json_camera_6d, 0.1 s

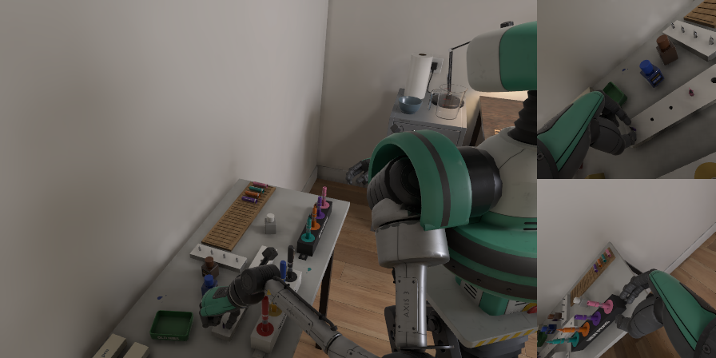R 282 1 1368, -71 59 -38, -52 -8 85, 27, tips 15 26 124, 24 68 125, 6 67 125, -10 40 66, -22 39 60. L -107 333 971, 0 84 54, 93 19 -30, 5, tips 15 -32 124, 16 -61 125, 6 -44 74, -10 -40 66, -21 -40 59. Base. Camera 840, 0 -84 -54
{"right": {"position": [0.282, 0.001, 1.368], "rotation": [-0.476, -0.803, -0.358, -0.515, -0.075, 0.854], "gripper": 0.027, "thumb": [0.015, 0.026, 0.124], "index": [0.024, 0.068, 0.125], "middle": [0.006, 0.067, 0.125], "ring": [-0.010, 0.040, 0.066], "little": [-0.022, 0.039, 0.060]}, "left": {"position": [-0.107, 0.333, 0.971], "rotation": [0.360, -0.501, 0.787, 0.933, 0.193, -0.304], "gripper": 0.005, "thumb": [0.015, -0.032, 0.124], "index": [0.016, -0.061, 0.125], "middle": [0.006, -0.044, 0.074], "ring": [-0.010, -0.040, 0.066], "little": [-0.021, -0.040, 0.059]}, "base": [0.000, 0.000, 0.000]}

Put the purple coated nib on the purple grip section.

{"right": {"position": [0.282, 0.002, 1.368], "rotation": [-0.476, -0.803, -0.358, -0.515, -0.075, 0.854], "gripper": 0.027, "thumb": [0.015, 0.025, 0.124], "index": [0.024, 0.068, 0.125], "middle": [0.006, 0.067, 0.125], "ring": [-0.010, 0.040, 0.066], "little": [-0.022, 0.040, 0.059]}, "left": {"position": [-0.107, 0.338, 0.974], "rotation": [0.360, -0.501, 0.787, 0.933, 0.194, -0.303], "gripper": 0.005, "thumb": [0.015, -0.033, 0.124], "index": [0.015, -0.061, 0.126], "middle": [0.006, -0.044, 0.074], "ring": [-0.010, -0.040, 0.065], "little": [-0.021, -0.040, 0.059]}, "base": [0.000, 0.000, 0.000]}
